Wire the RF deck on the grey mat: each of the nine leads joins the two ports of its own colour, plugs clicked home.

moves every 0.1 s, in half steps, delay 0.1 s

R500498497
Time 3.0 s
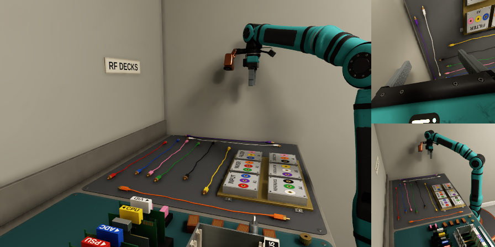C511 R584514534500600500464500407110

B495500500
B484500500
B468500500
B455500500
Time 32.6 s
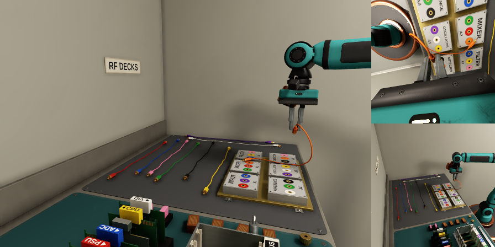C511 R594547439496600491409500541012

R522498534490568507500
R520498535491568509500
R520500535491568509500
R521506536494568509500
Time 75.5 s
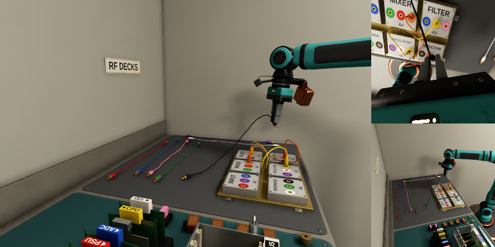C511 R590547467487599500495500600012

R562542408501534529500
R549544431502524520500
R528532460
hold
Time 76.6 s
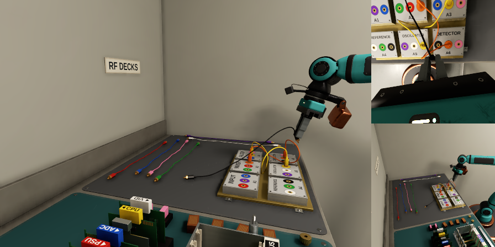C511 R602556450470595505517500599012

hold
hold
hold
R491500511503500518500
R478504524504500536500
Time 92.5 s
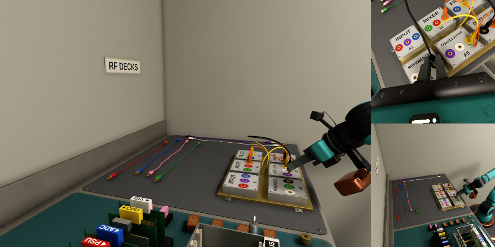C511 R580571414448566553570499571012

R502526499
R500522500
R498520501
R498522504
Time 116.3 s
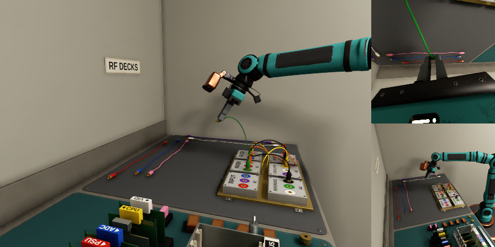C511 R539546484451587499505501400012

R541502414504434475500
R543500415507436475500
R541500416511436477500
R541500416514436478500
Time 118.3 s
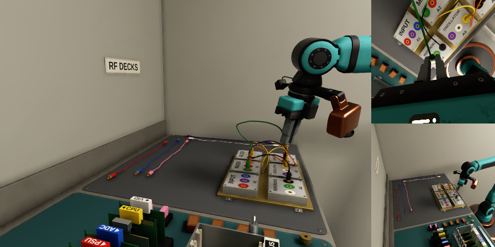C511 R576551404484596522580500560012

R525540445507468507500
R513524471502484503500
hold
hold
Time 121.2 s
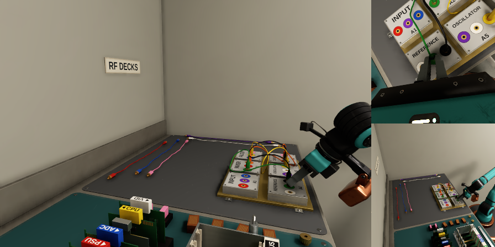C511 R577578405457579543570500571012

R503494500500500500510
R502494499500500500509
hold
R502498499
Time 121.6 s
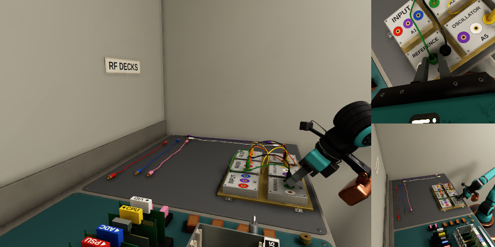C511 R577577405457580543570500571021

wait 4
R499500498
hold
hold
hold
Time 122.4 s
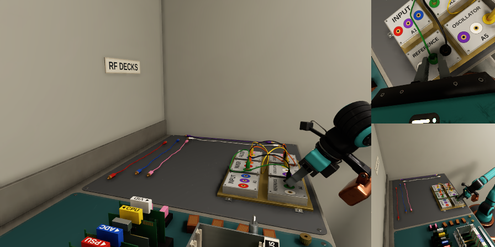C511 R577577405457580543570500571021

R515476487
R529456472
R551448454496500495500
R559450445489500488500
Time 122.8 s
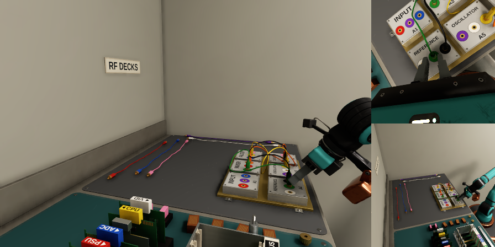C511 R579574403457580543570500571021

R549428455476502473500
R525398472464502464511
R482384498467506467500
R444388521475510476500
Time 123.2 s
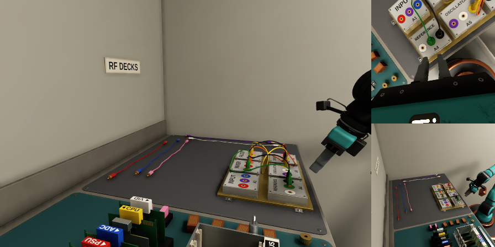C511 R588561395469589532571499571021

R412410541482518481500
R390436552480524482500
R379464558476528480500
R374482561470532479500
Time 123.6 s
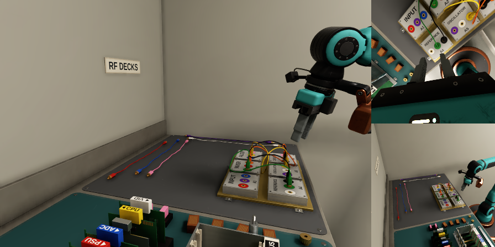C511 R572542402486597518579500562032

R372492562468534479500
R372496562466534480500
R372500562464534481500
R371500563464536484500
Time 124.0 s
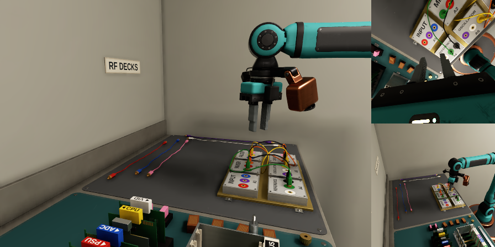C511 R551540411500600501589500546032

R371500563461536486500
R371500563460536489500
R369502565460536492500
R369502565458536493500
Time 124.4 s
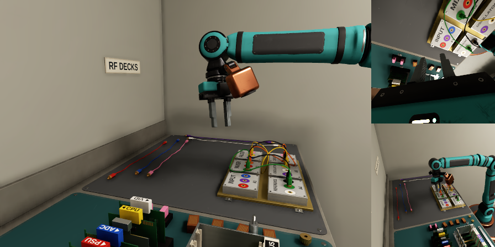C511 R527540423507597475597500525032

R367500566458538496500
R367502566457538499500
R366508564457538502500
R370524562456536504500
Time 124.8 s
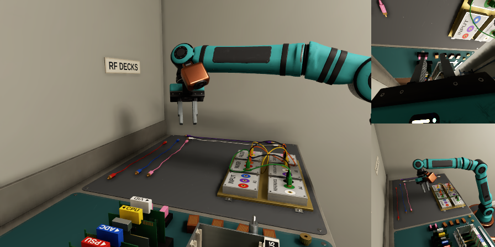C511 R503540434501587450600500502032

R386556554459534505500
R408590547465530506500
R430616533473526507500
R449626525479522505500
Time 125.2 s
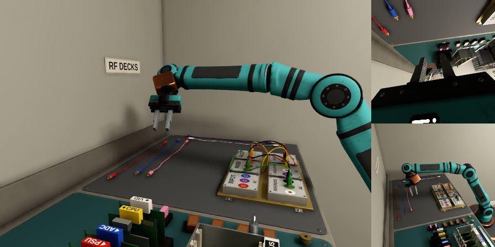C511 R481549445487571431598500481032

R466612517485516506500
R478588514491510504500
R489548505495506504500
R497520502
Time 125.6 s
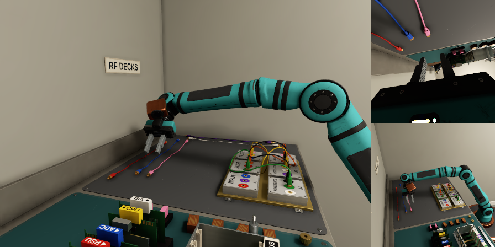C511 R473570449477562425596500471032

hold
R502498499
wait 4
R502496499
hold
hold
hold
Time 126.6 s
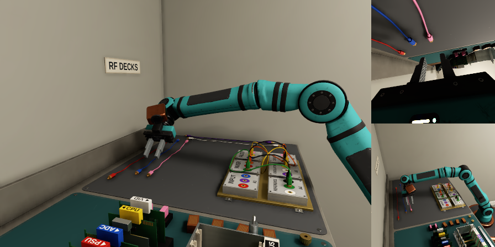C511 R473573449476561425595500469032

R499546486499498498500
R495590476
R494588477
R499546488500500500468
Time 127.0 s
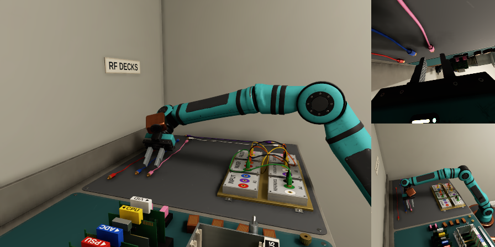C511 R472583447477561424595499470032

hold
hold
hold
hold
hold
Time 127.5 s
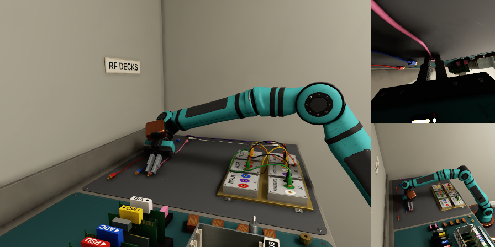C511 R472587446476561424595500470012

R506468501504502499500
R512436503508506497500
R527398510512514496500
R542384517518522494500
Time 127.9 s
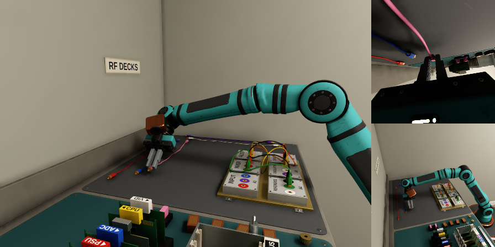C511 R473580447476564427595499468012

R557378525521528492500
R569384531526532489500
R582404539530538483500
R594424546532544479500
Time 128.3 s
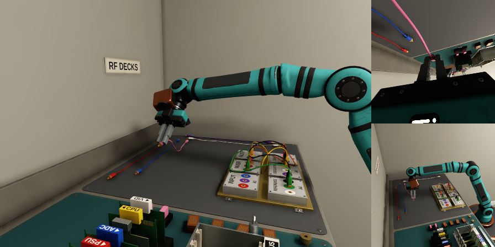C511 R484558452468575442587499451012

R605454550534548475500
R611476551535550473500
R612492553532550469500
R615496553529550465500
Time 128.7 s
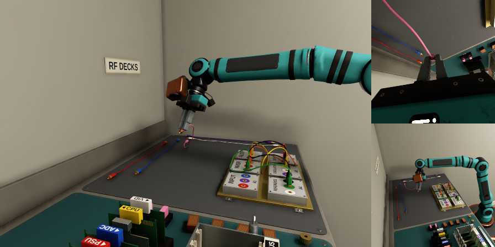C511 R503550461467589469568499426012

R615500553525550463500
R615500553524550461500
R615500553520550459500
R613498552517550458500
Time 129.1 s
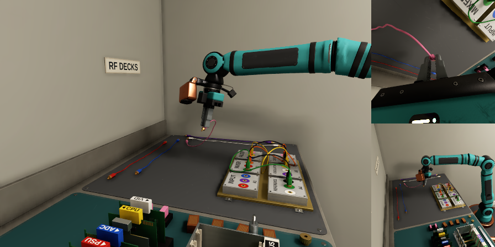C511 R527550472486599494536499407012

R615500550513552456500
R616502552509550454500
R621508556505550455500
R621518556501548457500
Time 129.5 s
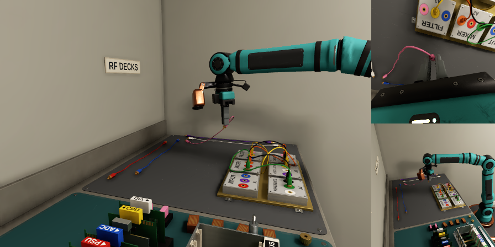C511 R546551481510600500508500400012

R608526548500538466500
R586530537499528474500
R551522520498514484500
hold
